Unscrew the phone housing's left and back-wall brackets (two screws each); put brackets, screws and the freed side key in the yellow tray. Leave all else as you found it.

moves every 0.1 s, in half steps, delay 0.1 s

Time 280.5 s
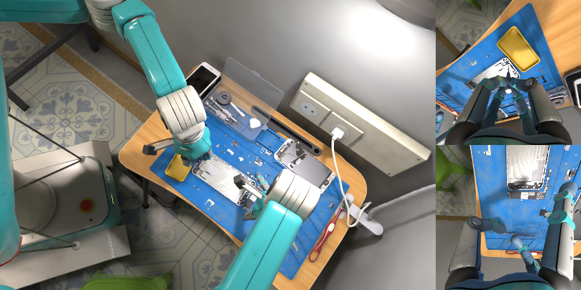C568 R534676278500600500599500517016t500485611i593500611m500514611r405500610e489616221 L494674313511599498410511541004t500509623i509500623m500491623r490500623e449621375

Li488502493r514502492
Li488502493r514502492
Li488502493r514502492
Li488502493r514502492
Li488502493r514502492
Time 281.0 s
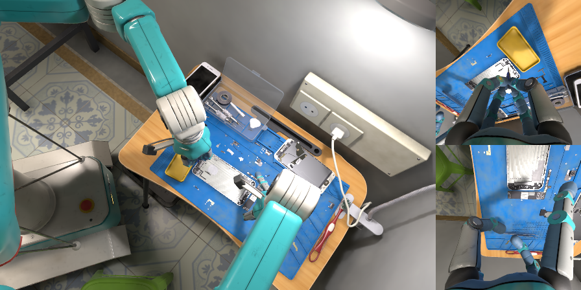C568 R534676278500600500599500517016t500485611i593500611m500514611r405500610e489616221 L494674313511599498410511541004t500509623i509500623m500491623r490500623e449621375

Li488502493r514502492
Li488502493r513502492
L497494500i488502493r513502492
L499490501i488502493r513502492
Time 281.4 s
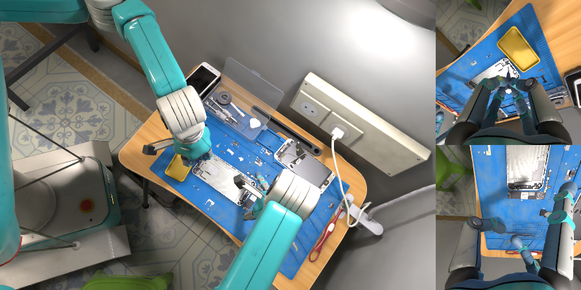C568 R534676278500600500599500517016t500485611i593500611m500514611r405500610e489616221 L494674313511599498410511541004t500509623i509500623m500491623r490500623e449621375

Li488502494r513502493
L500496500i488502493r513502493
L499502499i488502493r513502493
L499504499i488502493r513502493
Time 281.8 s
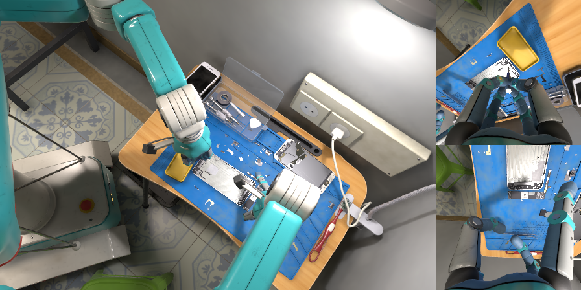C568 R534676278500600500599500517016t500485611i593500611m500514611r405500610e489616221 L494673313511599498410511541004t500509623i509500623m500491623r490500623e449620375

Li488502494r514502493
Li488502494r514502493
Li488502494r514502493
Li487502493m500513493r514502492
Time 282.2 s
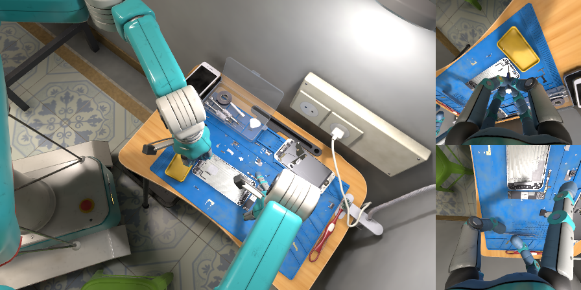C568 R534676278500600500599500517016t500485611i593500611m500514611r405500610e489616221 L494674313511599498410511541003t500509623i509500623m500492623r490500624e449620375

Lt500491496i485502492m500514492r516502491
Lt500490495i484502490m500516490r517502490
Lt500490494i483502489m500517489r518502489
L500496500i483502490m500517490r518502489
L500492500i483502490r518502489
Lt500493497i488502494m500511494r513502493
Lt500493496i488502493r513502492
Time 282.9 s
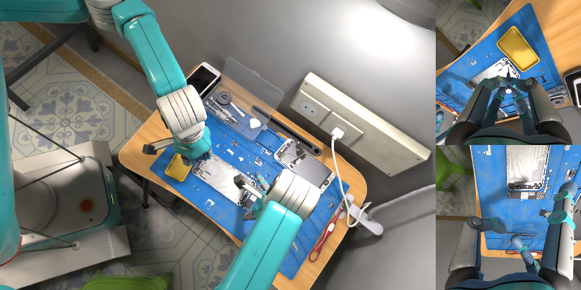C568 R534676278500600500599500517016t500485611i593500611m500514611r405500610e489616221 L494674313510599498410511541003t500508623i508500623m500492623r491500624e449620375

L499500499i488502493r513502492
L499502499i488502493r513502493
L497502500i488502493r513502493
Li488502493r513502493
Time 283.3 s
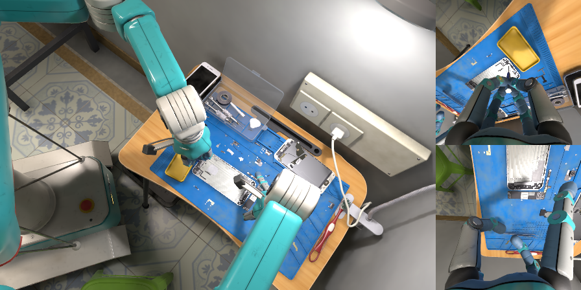C568 R534676278500600500599500517016t500485611i593500611m500514611r405500610e489616221 L494674313511599498410511541004t500509623i509500623m500491623r490500623e449620375

Li488502493r514502492
L500498500i488502493r514502492
Li488502493r513502493
Li488502493r513502493
Li488502493r513502492
Li488502493r513502492
L500500500500492500500i488502493r513502492
L500500500496452501500i488502493r513502493
